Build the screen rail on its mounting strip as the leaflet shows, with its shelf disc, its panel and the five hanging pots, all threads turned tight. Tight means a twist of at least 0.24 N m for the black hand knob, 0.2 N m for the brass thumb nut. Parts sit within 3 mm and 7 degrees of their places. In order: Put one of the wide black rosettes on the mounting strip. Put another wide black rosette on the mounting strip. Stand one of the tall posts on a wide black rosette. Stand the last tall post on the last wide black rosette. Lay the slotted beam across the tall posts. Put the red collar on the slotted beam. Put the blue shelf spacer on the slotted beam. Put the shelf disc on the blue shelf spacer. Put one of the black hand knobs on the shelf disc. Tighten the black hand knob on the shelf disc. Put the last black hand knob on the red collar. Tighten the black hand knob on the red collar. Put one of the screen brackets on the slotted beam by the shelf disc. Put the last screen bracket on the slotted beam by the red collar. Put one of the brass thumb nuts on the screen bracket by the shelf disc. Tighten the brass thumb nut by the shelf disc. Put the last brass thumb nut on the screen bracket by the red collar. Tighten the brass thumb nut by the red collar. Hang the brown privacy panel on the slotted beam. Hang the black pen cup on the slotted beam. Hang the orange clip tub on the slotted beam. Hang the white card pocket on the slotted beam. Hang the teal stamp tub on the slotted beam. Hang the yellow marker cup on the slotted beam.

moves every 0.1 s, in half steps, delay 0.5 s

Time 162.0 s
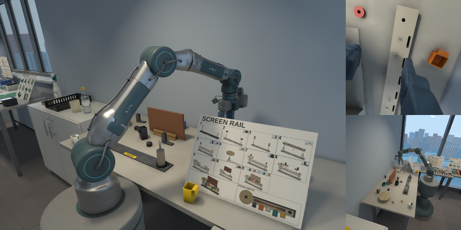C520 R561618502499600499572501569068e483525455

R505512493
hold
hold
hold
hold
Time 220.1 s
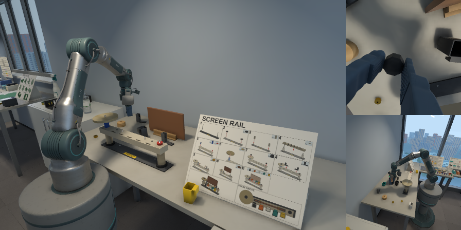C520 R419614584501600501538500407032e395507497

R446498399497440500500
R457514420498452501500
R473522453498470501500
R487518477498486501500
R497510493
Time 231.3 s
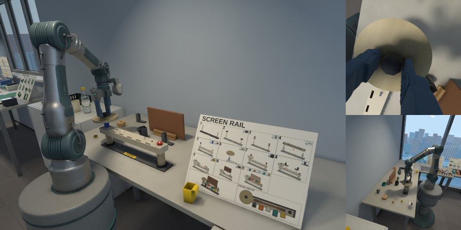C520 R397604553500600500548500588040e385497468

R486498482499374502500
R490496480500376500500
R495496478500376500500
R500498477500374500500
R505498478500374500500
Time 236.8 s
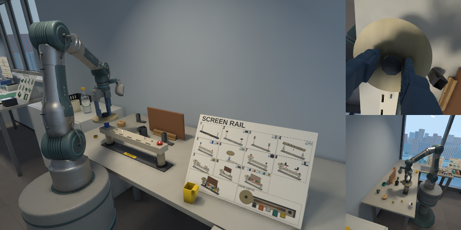C520 R397604552500600500557499582040e385497468

R485496485501374503500
R486496482500374500500
R490496480500376500500
R495498478500376500500
R500498477501374502500
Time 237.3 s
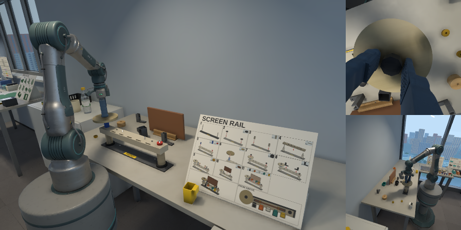C520 R392604553500600500451500587040e384497468

R503498478500374500500
R508498479500376500500
R512498481500376500500
R516498484500374500500
R518498487499374499500
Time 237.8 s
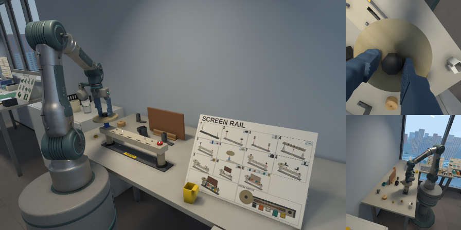C520 R390604549501600500400501505040e383496464

R518496492499374498500
R520496496500374500500
R520498501500374500500
R519498505500376500500
R513498510500376500500
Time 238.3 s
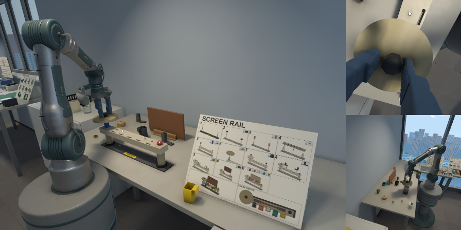C520 R392604545500600501452500412040e383495460

R508498513501392498481
R498498504501474499500
R490498492500564500500
R484498486500616500500
R481498487500628500500
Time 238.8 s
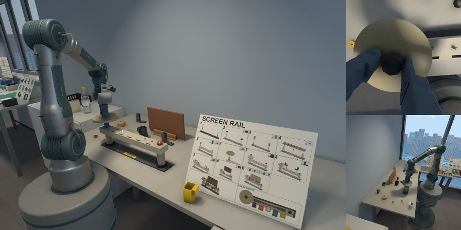C520 R397604545500600500558500419040e384496461

R479498492500628500500
R478498495500628500500
R478498500500628500500
R480498505500628500500
R482498509502628501500
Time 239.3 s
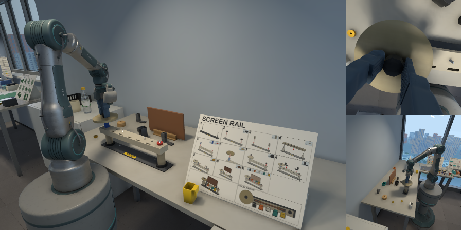C520 R397604545501600500560500420033e384496462

R484498513503626501500
R488498516503626500500
R491498519503628500500
R497498518503628499500
R501498518502626498500
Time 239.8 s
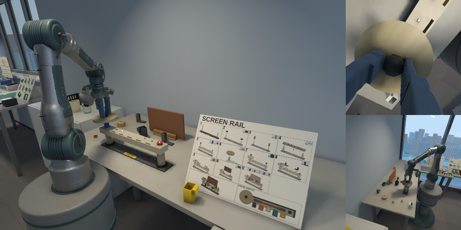C520 R393604545501600499453500412033e383496461

R507498518502626498500
R511498516501628498500
R514498513501628497500
R516498510500628497500
R519498504500628497500
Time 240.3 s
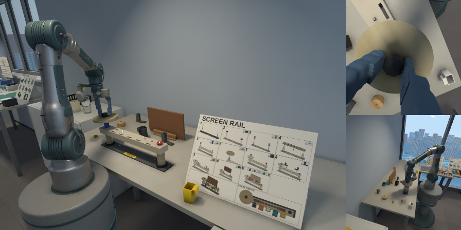C520 R391604548500600499400500504033e383496465

R520498500499628497500
R519498495498626498500
R518498491498626498500
R517498487498628499500
R514498483497628499500
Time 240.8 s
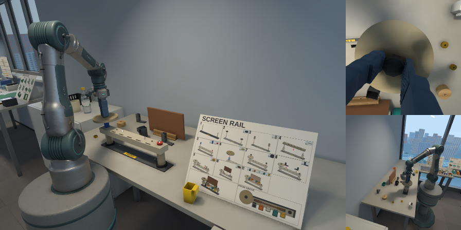C520 R393604552499600500460499592033e384497468

R510498481497626500500
R505498479497616500500
R502498484498574499500
R500498490498530500500
hold
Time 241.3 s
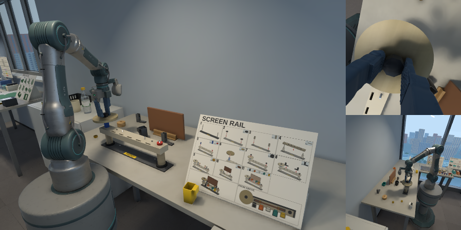C520 R397605552500600501566499575033e385496467

hold
R500498504498450500510
R499498512498402500507
R495498515500376500500
R490496513500376500500
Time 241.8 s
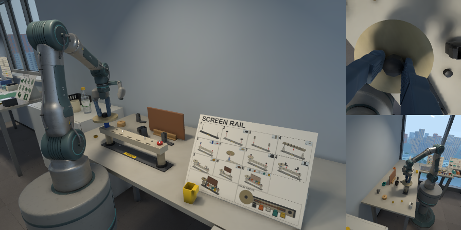C520 R399605549501600501600499506033e385496465

R485496511500378500500
R483498508500378500500
R480498502501378502500
R479498499501378502500
R479496494500378500500
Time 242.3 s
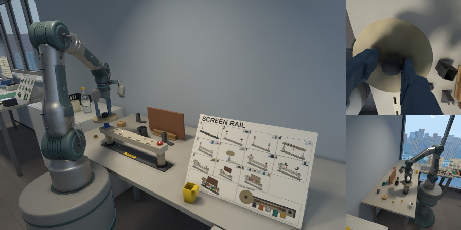C520 R399605551501600500582499557041e385496467

R481498490500378500500
R484498486499378502500
R485498483499378502500
R489496480500378500500
R493496478500378500500
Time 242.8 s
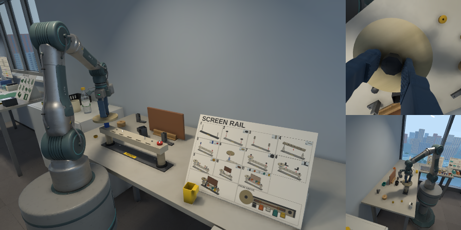C520 R394605553500600500487500599040e384497469

R498498477501378502500
R501498478500378502500
R506498478500378500500
R510498480500378500500
R513498485500378500500
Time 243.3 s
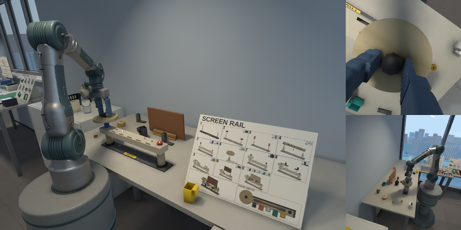C520 R390604550500600500406500534040e383496466

R518498486500378500500
R519498489499378498500
R519498494499378498500
R518496499500378500500
R518496503500378500500
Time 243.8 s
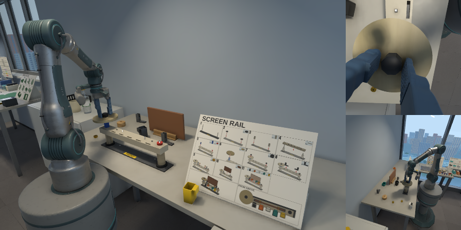C520 R391604545500600500427500432040e383496461

R516498509500378500500
R511498510500394500482
R500498503501476498500
R489496493502566499500
R483498488502614499500
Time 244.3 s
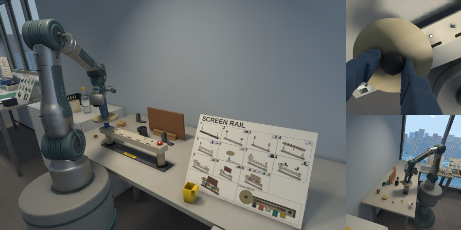C520 R396604544500600500527500404040e384495460

R481498492500622500500
R479498496500624500500
R480498499501624502500
R482498503502624502500
R483498507502624502500
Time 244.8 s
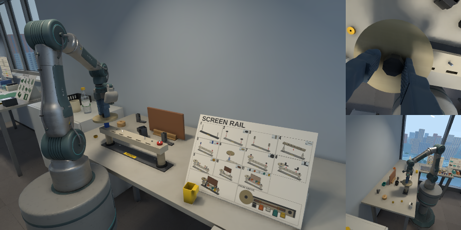C520 R397605545501600500564500423039e384496462

R485498511502624499500
R488498514502624499500
R492498515503624500500
R496498516503622499500
R499498516502622499500
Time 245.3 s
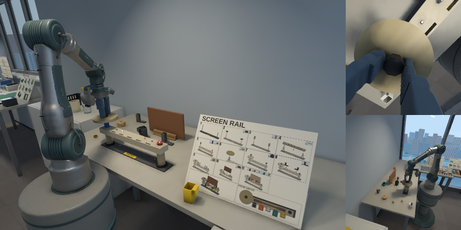C520 R393605545501600499462500408032e383496461

R503498516502622498500
R508498515502624498500
R511498513501624497500
R514496507502626499500
R516494504501626499500
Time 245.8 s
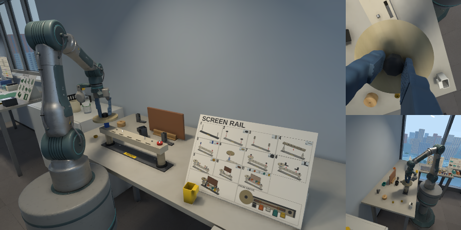C520 R391605548500600499400500493032e383496465

R518494502501628498500
R518494498498628499500
R517494492500626500500
R517494490500626498500
R514494485497626499500
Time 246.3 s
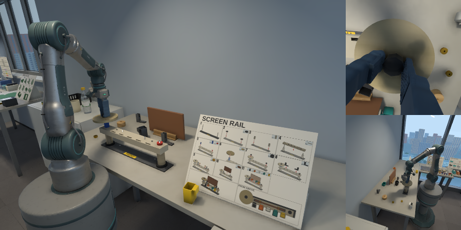C520 R393605552500600500447500585033e384497468

R511494484500618500500
R506496486500578500500
hold
hold
hold
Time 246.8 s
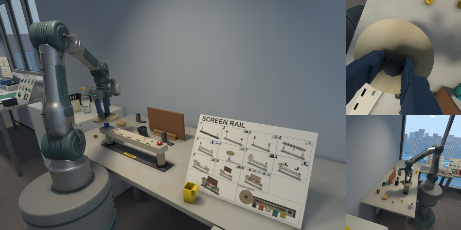C520 R397605552500600500561500579034e385496467

R501496489500546500500
R503496486500582500500
R501494487499568502500
hold
R498494498500508500500
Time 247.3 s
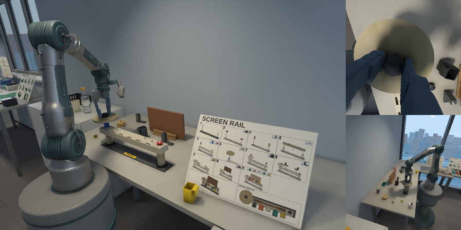C520 R398605550501600501589499545032e385496466

hold
hold
R500494498500502500510
hold
hold
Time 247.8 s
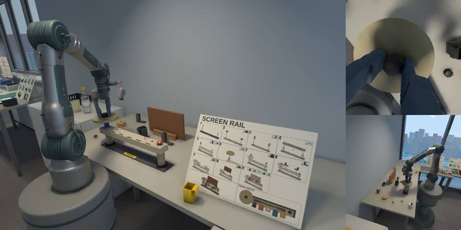C520 R399605549501600500600499508032e385496465

hold
hold
R500494498
R500488498
R504472496
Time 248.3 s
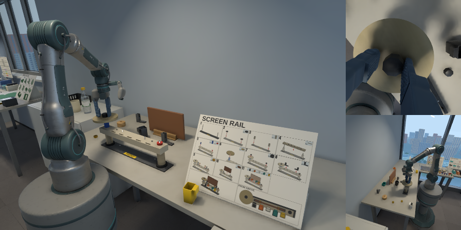C520 R399605549501600500600499506042e385496465

R510456495
R535448490502502500500
R561450485500506500503
R593470479500510500500
R615496476500514500500
R625526472500514500500
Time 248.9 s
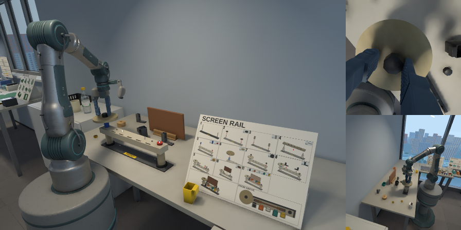C520 R399602549501600500600499506042e385496464

R622546473500514500500
R609570475498512498500
R599588479500512496500
R589600481500510496500
R582604480500510498500
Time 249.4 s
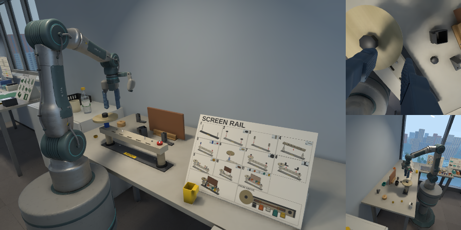C520 R421594545500600500600500498045e388496463

R574604481500508498500
R562598484500506498500
R539572490500504498500
R519546495
R506520497
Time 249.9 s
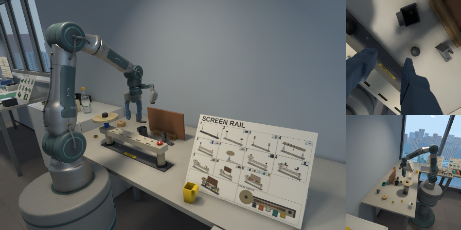C520 R445612540499600500599501489045e398499472

R500506498502500498500
hold
hold
R500512498
R500526500
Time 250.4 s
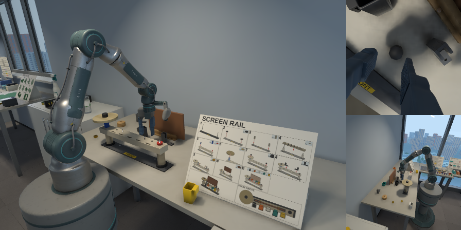C520 R459633537499600500599501484045e412505483

R500546500
R498554500
R496552499
R494536499
R494520499
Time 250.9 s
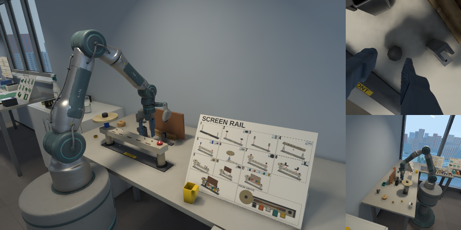C520 R459635537500600500599500484045e412506484

R496508499
R498502498
hold
hold
R500496498500500500479
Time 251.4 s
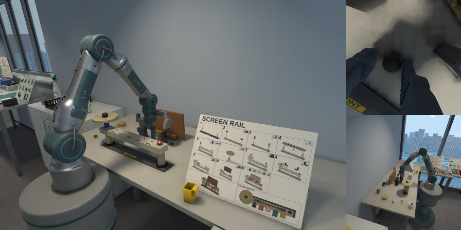C520 R458648537500600500599500484045e417510490

hold
hold
hold
hold
hold
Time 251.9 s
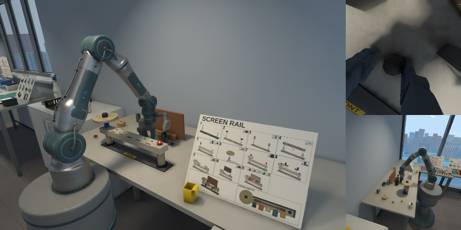C520 R458649537500600500599500484045e418511491

R498490498
R499476496500496500500
R501448492500484500500
R504418485500468500500
R505388477500448500500
R506376470500432500500
R508386464500422500500
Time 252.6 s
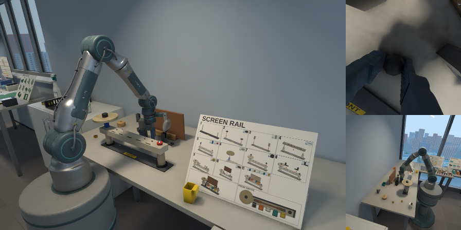C520 R458649537500600500599500484032e418510490

R511406463498414500500
R511438461498408499500
R511462458499402502500
R510478457499400502500
R512482457500398500500
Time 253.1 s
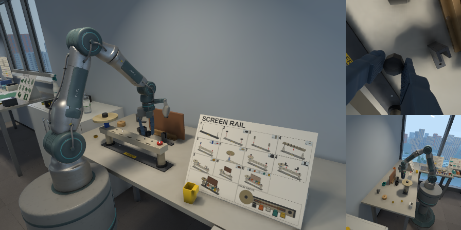C520 R459627533500600500598500519032e408502478

R511484458500398500500
R509484458500398500500
R510488457500400500500
R510492458500400500500
R511494457498400500500
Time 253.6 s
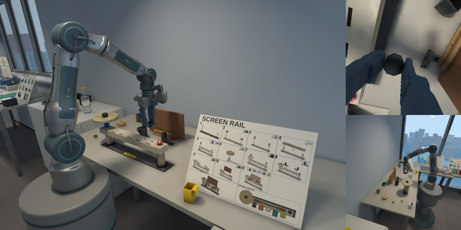C520 R462612523500600500552500585032e401498467

R511494459498398499500
R510492459500398500500
R510492458500400500500
R509492457499400498500
R509494458499400498500
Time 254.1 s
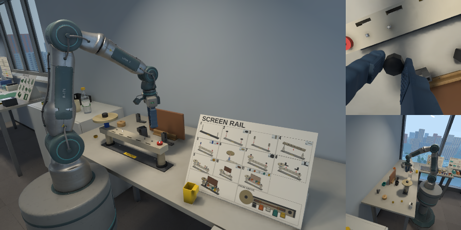C520 R465609512500600501465499594032e399497462

R510494459500400500500
R510494458500400500500
R510494458498400500500
R509496459498400500500
R509498458498400499500
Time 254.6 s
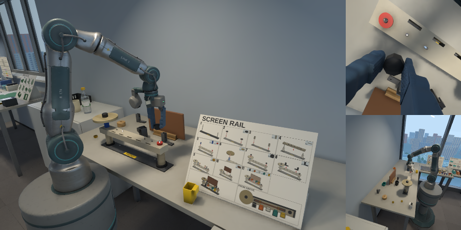C520 R468607501500600500405500531032e396496458

R508498458500402500500
R509498459500402500500
R508500461499402498500
R507508465499412498500
R506518471499430498500
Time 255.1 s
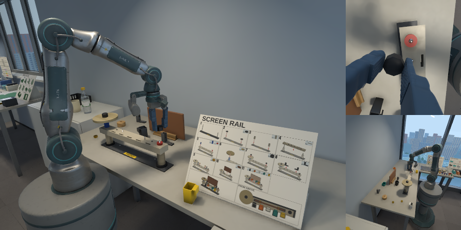C520 R471607491500600500416500445032e395496456

R503522481500456500500
R500518492500478500500
R498510498
hold
hold
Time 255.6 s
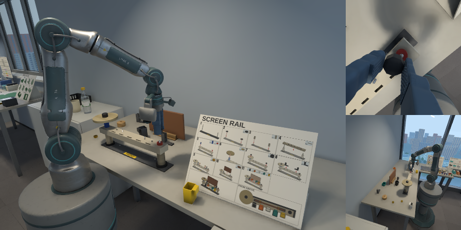C520 R473607481500600500487500401032e395496454

hold
hold
hold
hold
R496496500
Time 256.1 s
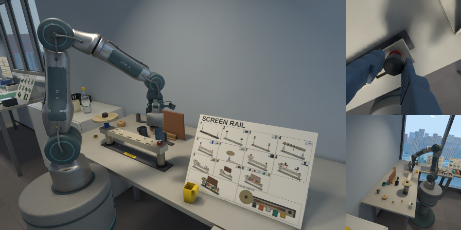C520 R474612478500600500508500400032e397496454

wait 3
R498502500
R498506500
R498510500500500498500
R498512502
R498514502
R498514500
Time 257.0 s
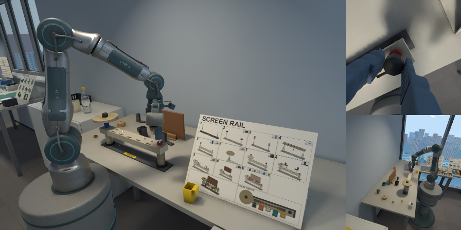C520 R474611478500600500508500400032e397496454

R498510498
R498506500500508500500
R490502501500550500500
R484502503500596500500
R482502507500620500500
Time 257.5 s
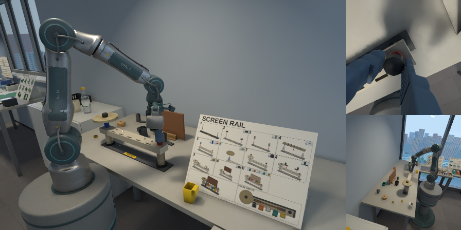C520 R474615479501600500508500400032e399496455

R484502509501624502500
R486502512501626502500
R489502515501626502500
R492502517502626501500
R495502517500626500500
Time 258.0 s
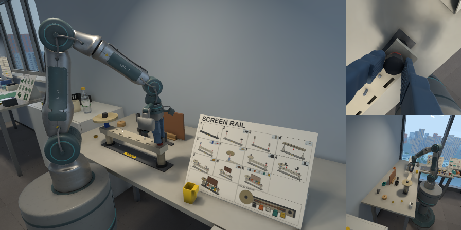C520 R472616479501600500454500411032e397496455

R499502516500628500500
R502502516502626500500
R506502515502626499500
R509502513502626499500
R512502508502628499500
